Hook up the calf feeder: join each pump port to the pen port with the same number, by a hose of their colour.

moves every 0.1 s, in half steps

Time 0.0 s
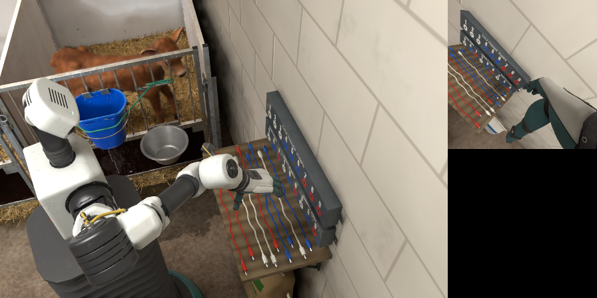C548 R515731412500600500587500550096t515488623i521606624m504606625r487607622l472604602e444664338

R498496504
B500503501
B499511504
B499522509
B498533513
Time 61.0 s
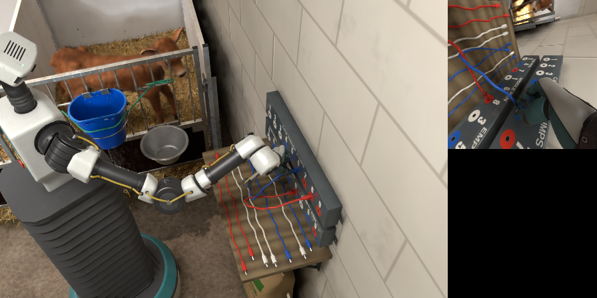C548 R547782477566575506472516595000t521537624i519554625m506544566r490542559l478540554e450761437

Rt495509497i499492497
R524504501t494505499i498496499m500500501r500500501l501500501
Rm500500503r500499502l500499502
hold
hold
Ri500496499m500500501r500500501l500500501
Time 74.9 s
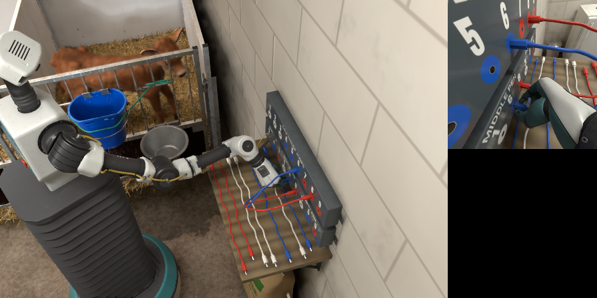C548 R545816492557576531527518405008t516531624i516563626m507545562r490543556l478542551e435777473

R464504490503504488500i500501500m500500502r500499501l500499501
R466500490503504488500m500497504r500497503
R478500495m500497506r500498506l501498505
R490498499i500500499m500500505l501499504
Rm500500504r500500503
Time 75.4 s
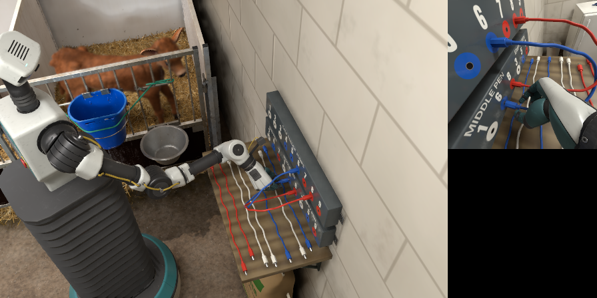C548 R540817490562572530526517405008t516531624i516564626m507543568r490540561l479540555e429784469

R498498500t499504501i500494500m499501506r500500505l500499505
R498496500i500496500
Rt500505500i500495500l500500503
Rt501507498i501493498
Rt500502500i500499500
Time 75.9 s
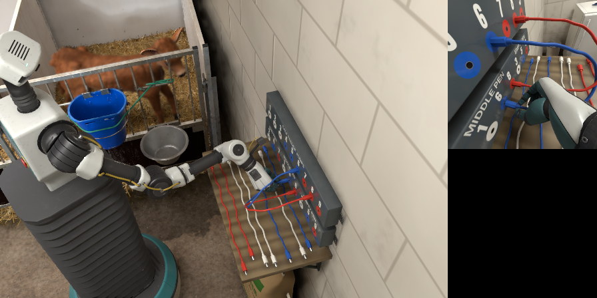C548 R540817490562572530526517405000t515536624i516557625m506544574r490540566l478539560e429784469

R500496500
R504494502t500503499i500498499
R506494504t501512496i502488496m500500498r500500498l501500498
R506492504t503521491i504479491m500500497r500500497
R508488506t503523490i504477490m500500497r500500497l501500497
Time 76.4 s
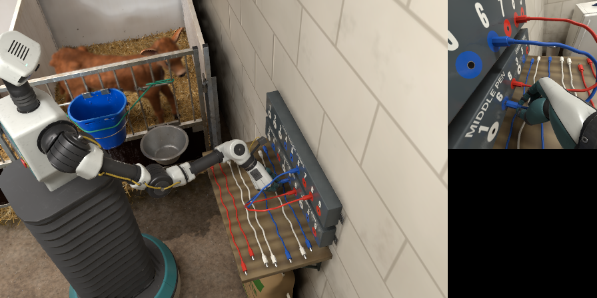C548 R541817490562573530526517405000t514538624i516556625m506544572r490540564l479539558e430783470

R512486509502500498500m500500497r500500497
R515486513t504522491m500500497r500500497l501500497
R517488515m500500497r500500497
R519490517m500500497r500500497l500500498
R523490519m500500497r500501497l500500498
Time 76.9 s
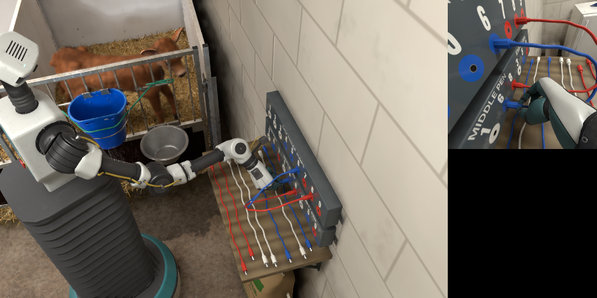C548 R541816490562573529525517405000t513540623i517557625m506544568r490540560l479539554e432781471

R525490519
R523490517m500500497r500501498l500501498
R521488517
hold
Rm500501498r499501499l500501499
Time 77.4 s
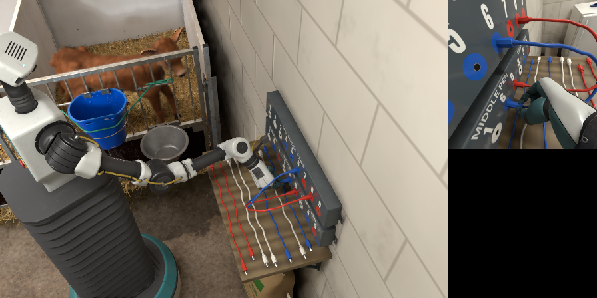C548 R542816491562573529524517405000t513539623i516557625m506544564r491541557l479540552e433780473

hold
hold
R515490511t504518492i504479491m500500501r500501500
R510492507t503507497i502490496m500499505r500500502l501499503
R504494502t502494500i500503499m500498508r500499505l501498507
R498492500t502490501i499508500m500499508r500498508
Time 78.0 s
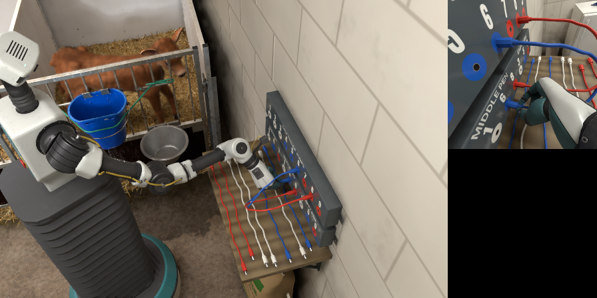C548 R542817491562573530525517405000t513537623i516558625m506544567r490541559l479540554e432781471

R488476493t502490501i499508501
R476458491t501493501i499507501m500499503r500500504l500500502
R466456500500496500500i500503500m500500502r500500502l500500502
R461460516500492498500t500499500i500501500
R454458534498482498500i500499500
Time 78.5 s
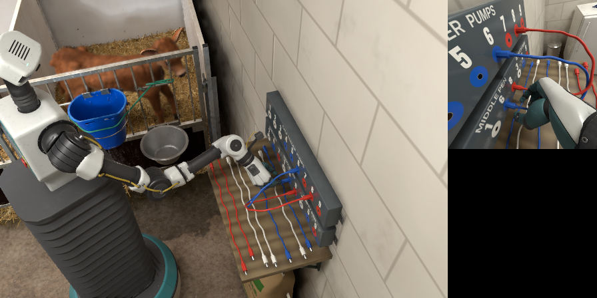C548 R537809491562572532528518406012t515528624i515566625m506544574r490540566l479539560e428785468

R450444539498474498500t500501500
R452426528498466496500
R459414510496462496500
R466408496494460494500
R468408496494460494500
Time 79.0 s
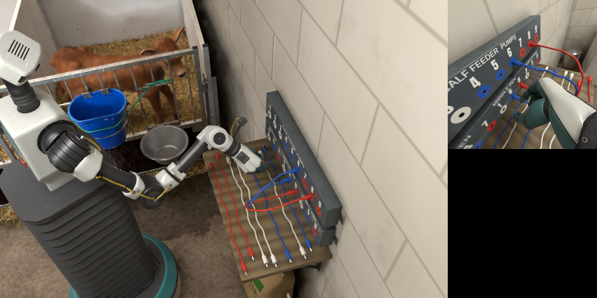C548 R527794497554571545551514415011t515528624i515566625m506544574r490540566l479539560e423790462

R466410506496460494500
R465418520496460494500
R466438538498460494500
R471462553500458494500
R481502561500460496500
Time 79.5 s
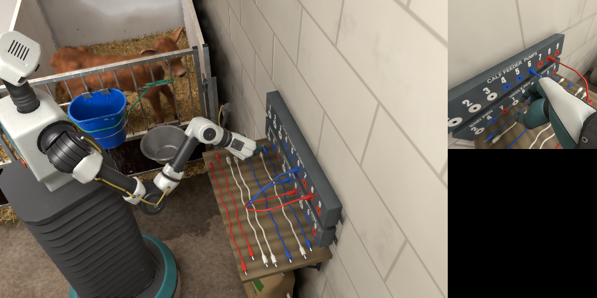C548 R518775504538570561580508441011t515529624i515566625m506544574r490540566l479539560e425790457

R489536559498460500500
R499562556496460500500
R507572548496460498500
R512578543496460496500
R514580541496460496500
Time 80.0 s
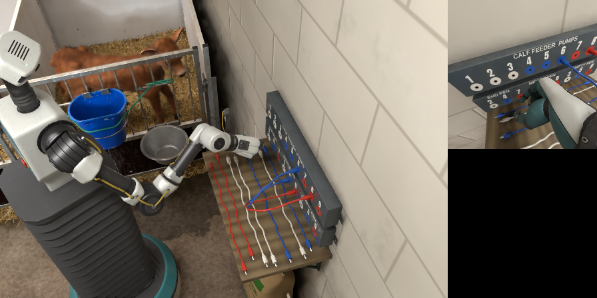C548 R518790517516571568596505472011t515529624i515566625m506544574r490540566l479539560e423791456

R514582539498460494500
R514584541498460494500
R514590543498462494500
R514590547498468494500
R512584541498478496500
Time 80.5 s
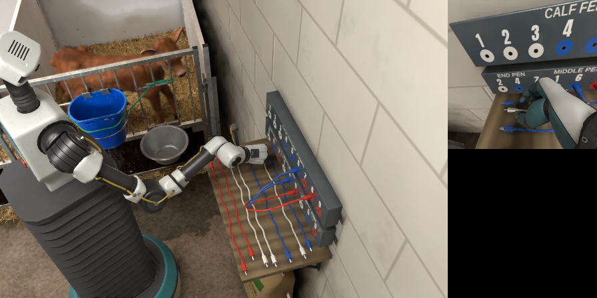C548 R521812528496572569600501505011t515529624i515566625m506544574r490540566l479539560e426789459

R508568532498488498500
R505546522
R501528514
R500510506
R498502502500500500500
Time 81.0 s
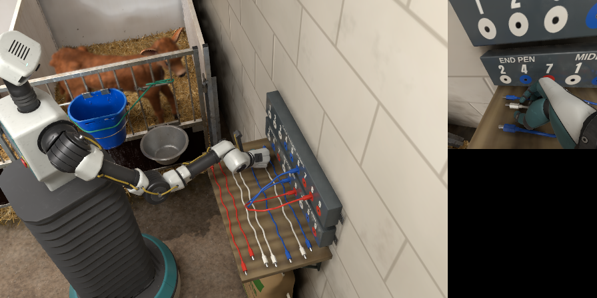C548 R523824534493573568599500511011t515529624i515566625m506544574r490540566l479539560e428786465

hold
hold
hold
R505504512
R511510525500502500500
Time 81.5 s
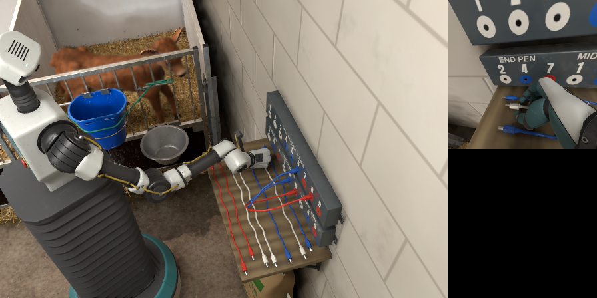C548 R524825535492573568599500511011t515529624i515566625m506544574r490540566l479539560e428786466

R516514533500504500500
R514516531
R509524519
R502530506
R498530498
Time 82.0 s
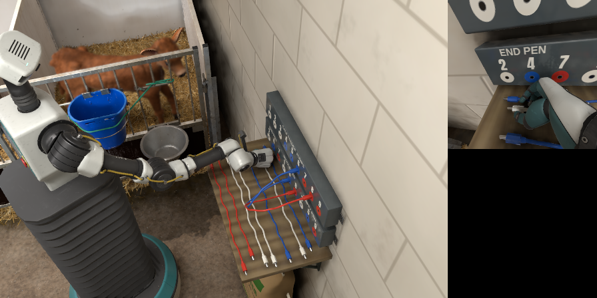C548 R527832540493573568600500509011t515529624i515566625m506544574r490540566l479539560e432780474

R496520500
R496510500
hold
Rt498499500
Rt499504500i500496500
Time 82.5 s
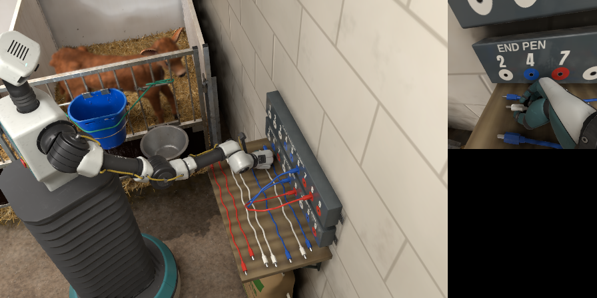C548 R527833540494573568600500509011t516528624i516565625m506544574r490540566l479539560e433778476

hold
Ri500495500
Rt498505500i500495500
Ri500494500
Rt498505500i500494500
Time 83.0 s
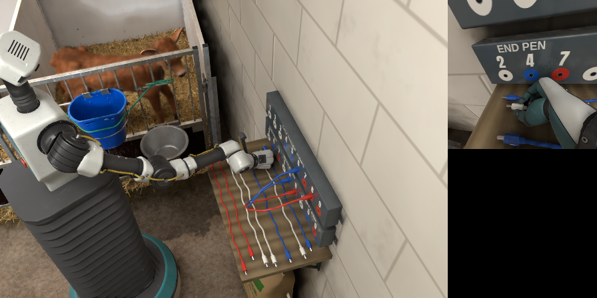C548 R527833540494573569600499509004t516533625i516560626m506544574r490540566l479539560e433778476

R492506500t499506498i501493498
Rt500519493i503481492m500500498r500500498l500500498
Rt502530487i506470485m500500497r500500497l501500497
Rt502533484i506468483m500500497r500500497
Rt503533484m500500497r500500497l501501497
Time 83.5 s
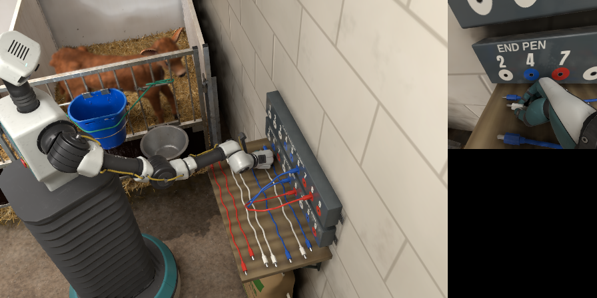C548 R527833540494573569600499509001t517535624i516558625m506544571r490540563l479539557e433778476

Rm500500497r500500497
Ri506468483m500500497r500500497l500500498
Rt502532485m500500497r500500497l500500498
hold
Rm500500497r500501497l500501498
R494496502498504502500
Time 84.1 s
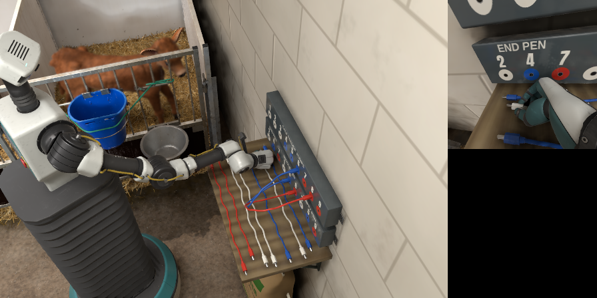C548 R527833540494573568600500509001t517535624i516558626m506544566r490540558l479540553e433778476

R494478502498510502500m500500497l500501498
R494456504498516504500
R492436502500526504500t502529486i506470485m500501498r499501499l500501499
R490428499500534506500t501522492i504478491l500501499
R490428497502538506500t500517494i503483493m500501499r500501499
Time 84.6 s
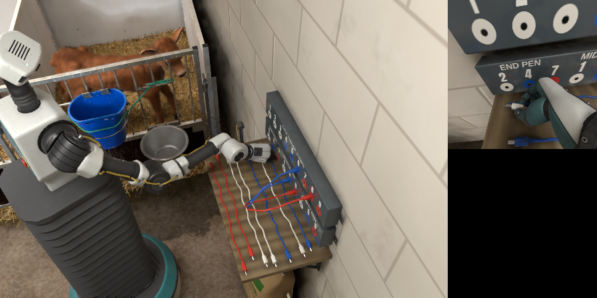C548 R526821540505573568599504488002t516535624i516559626m507545563r490542556l478542551e427784475

R494430498502538506500t501520492i504479491r500502499
R494436496502540506500t502524490i505476489
R492440494502540506500t503527489i504473487
R490442491502540506500t504529487i504470485
R489442487500538506500t505532485i507467483
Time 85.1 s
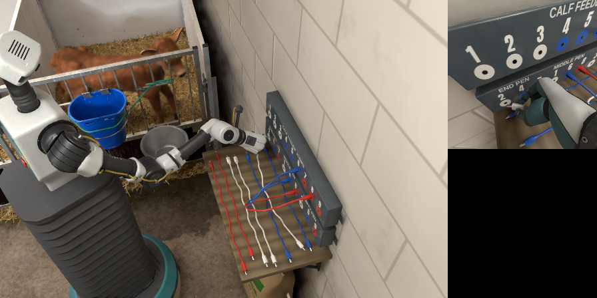C548 R526807538524573564589509456002t515535624i516558626m507545562r490543555l478542550e422785480

R489444481500540506500
R487446475500540506500
R487450471500540506500
R486452469500540506500
R486456467500538508500
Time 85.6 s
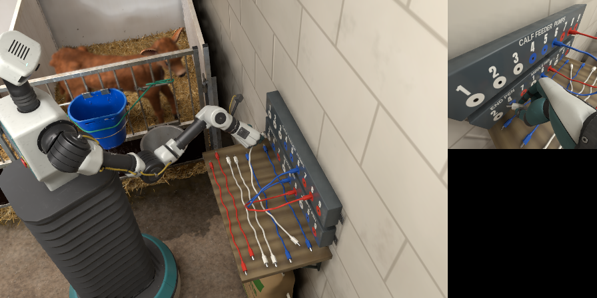C548 R524795531540575552568514428002t515535624i516558626m507545562r490543555l478542550e421783486

R488456465500538508500
R488458463500540508500
R492460462500540506500
R500460460498538506500
R514464465498536506500t505530486i506471485
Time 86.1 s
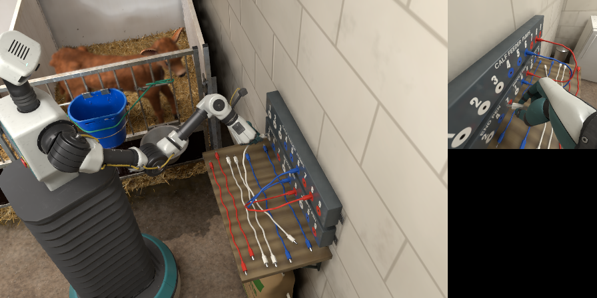C548 R523785520551578536539516410002t515535624i516558626m507545562r490543555l478542550e424778490

R527470473500530504500t504522492i504478491
R533482486500522504500t503515495i503484494
R528494497500512502500
R516500503
hold
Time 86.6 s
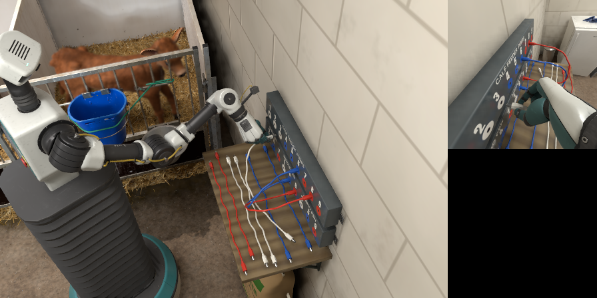C548 R530783518554579529526517405002t516534624i516559626m507545562r490543555l478542550e431769492

R498496502500500500500
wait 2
R496496500
hold
R496496500500502500500
R502496504500508502500
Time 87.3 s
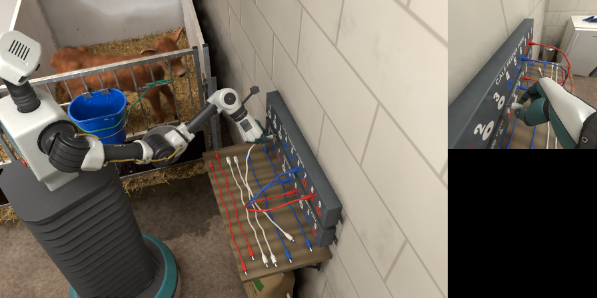C548 R530783518554579529526517405002t516534624i516559626m507545562r490543555l478542550e431769492

R506496506500514502500
R508496508500518502500
R506496506498518502500
R508496506500512502500
R508496504
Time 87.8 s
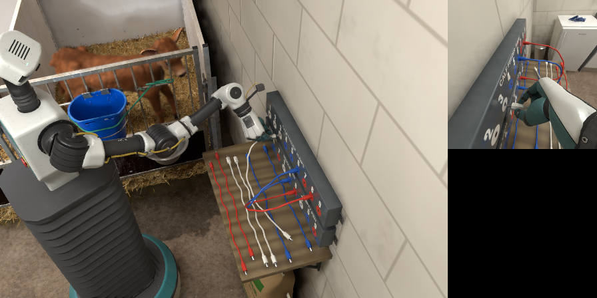C548 R533784520555580522513518402002t516534624i516559626m507545562r490543555l478542550e435761496

R508496500
R504494500
R500496500
hold
hold
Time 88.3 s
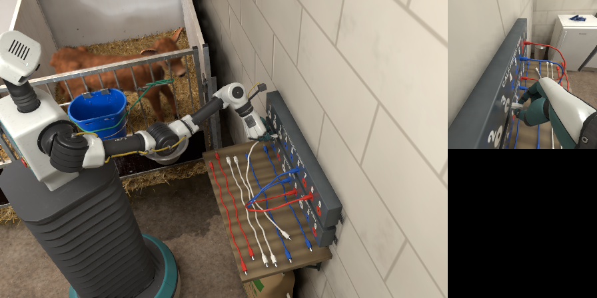C548 R534783520555580522513518402002t516534624i516559626m507545562r490543555l478542550e436759497

R502496502
R506496504
R510496507
R512496509t504519493i503481492
R512498509t505522491i504477490
